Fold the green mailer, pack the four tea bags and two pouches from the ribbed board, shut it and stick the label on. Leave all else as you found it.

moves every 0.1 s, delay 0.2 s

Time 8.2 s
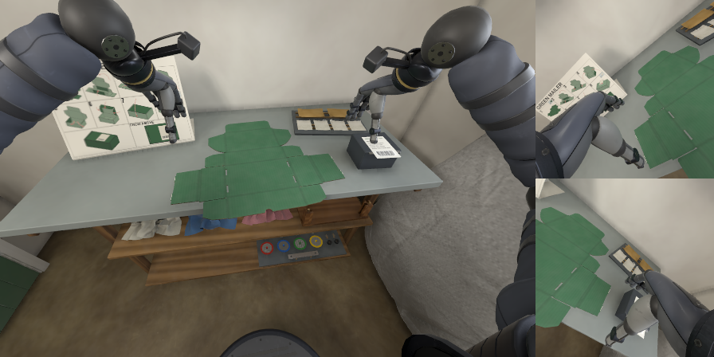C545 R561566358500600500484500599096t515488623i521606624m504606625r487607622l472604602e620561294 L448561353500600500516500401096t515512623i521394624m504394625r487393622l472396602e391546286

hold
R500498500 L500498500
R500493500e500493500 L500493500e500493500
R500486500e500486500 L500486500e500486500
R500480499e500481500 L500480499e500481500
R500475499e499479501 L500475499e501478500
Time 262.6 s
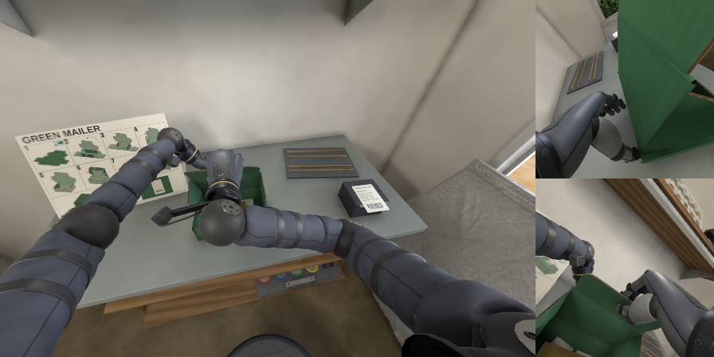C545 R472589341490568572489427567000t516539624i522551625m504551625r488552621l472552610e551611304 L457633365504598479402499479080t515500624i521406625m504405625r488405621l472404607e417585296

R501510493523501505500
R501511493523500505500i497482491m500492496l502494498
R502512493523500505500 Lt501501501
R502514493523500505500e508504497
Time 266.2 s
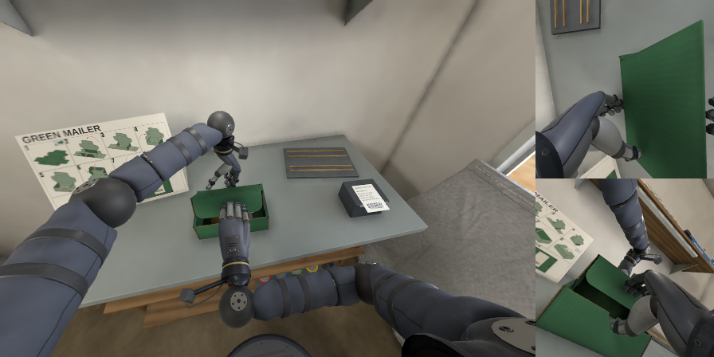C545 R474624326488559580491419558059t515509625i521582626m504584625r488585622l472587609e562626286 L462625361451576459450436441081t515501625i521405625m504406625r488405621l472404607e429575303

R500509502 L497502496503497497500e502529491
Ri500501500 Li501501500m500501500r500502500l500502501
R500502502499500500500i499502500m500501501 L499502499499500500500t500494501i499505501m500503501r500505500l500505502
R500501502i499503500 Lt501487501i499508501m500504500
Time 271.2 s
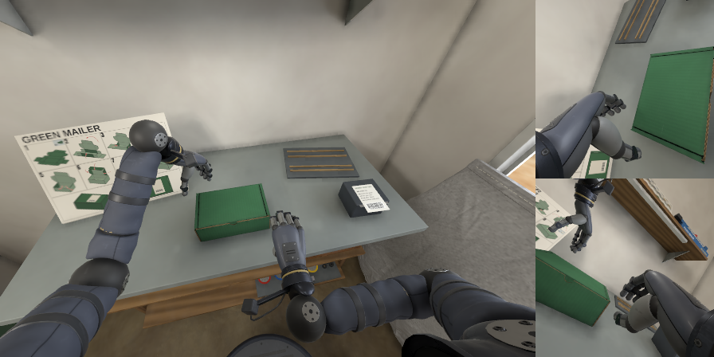C545 R512623322489564576490423564031t515524625i521570625m504571625r488571622l473573609e604613278 L445615355486598487451482415080t515500625i521406625m504406625r487405621l472404607e417609282

R564503529e554441483
R573502516499500500500e551434472
R576501503498501500500e545430465
R569502490498501499500
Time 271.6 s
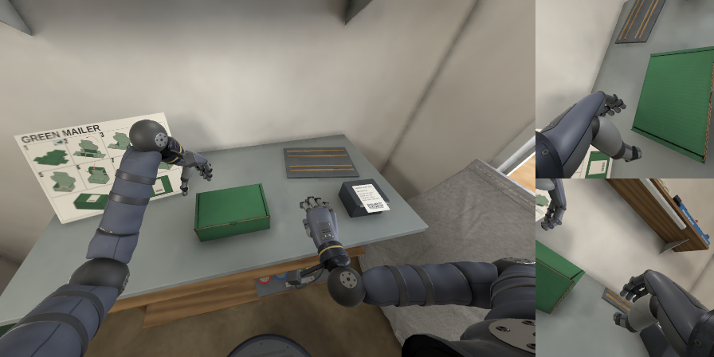C545 R538625335489566574491425565032t515523625i521570626m504571625r488571622l473573609e626588271 L446615355486598487451482415080t515500625i521406625m504406625r487405621l472404607e417609281

R560503483
R554503486499500499500
R552502494498500500500
R551503502
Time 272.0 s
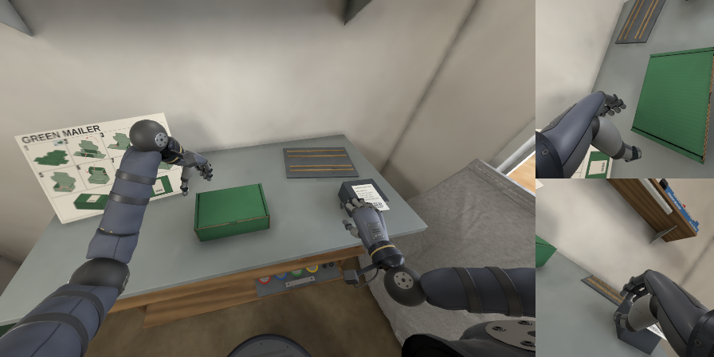C545 R566626330490568573490426567032t515523625i521570626m504571625r488571622l473573609e637563258 L446615355486598487451482415080t515500625i521406625m504406625r487405621l472404607e417609282

R549505507499501500500
R535509513
R517513517
R505510513499500500500
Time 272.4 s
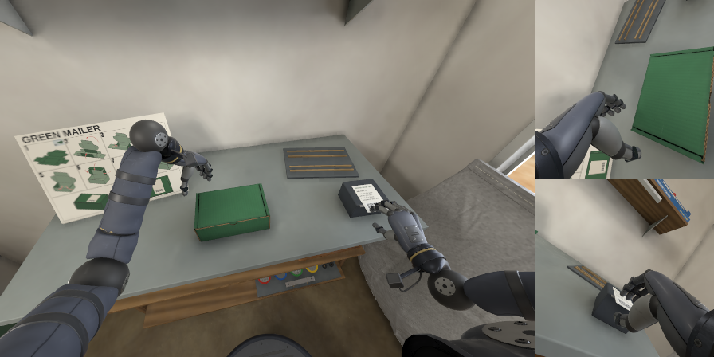C545 R588628332490569571490428569032t515523625i521570626m504571625r488571622l473573609e638551253 L446615355486598487451482415080t515500625i521406625m504406625r487405621l472404607e417609282

R501504505
hold
hold
hold
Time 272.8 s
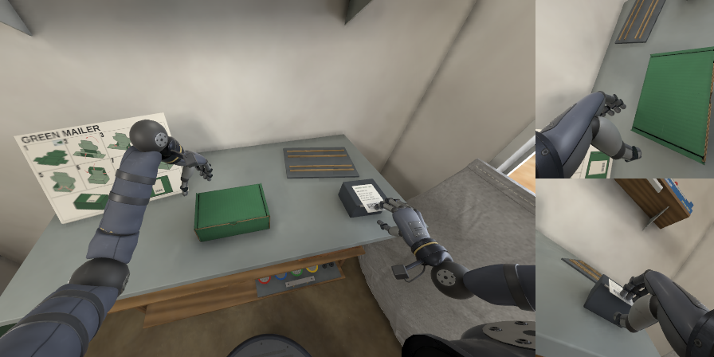C545 R590631336490570571490429569032t515523625i521570626m504571625r488571622l473573609e638554254 L446615355486598487451482415080t515500625i521406625m504406625r487405621l472404607e417609281

hold
hold
hold
hold
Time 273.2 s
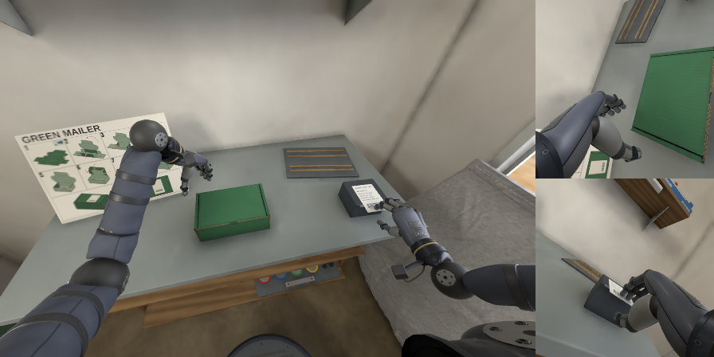C545 R590631336490570571490429569032t515523625i521570626m504571625r488571622l473573609e638554254 L446615355486598487451482415080t515500625i521406625m504406625r487405621l472404607e417609282

Lt514492501i501493498m500497500
Lt543469496i502478493m500486499r500492499l499498499
Lt556442480i504468486m500466495r499480497l496494497
Lt539424461i505463477m501450481r497466488l492482489
Lt498424454i503476482m501464483r496462480l490478483
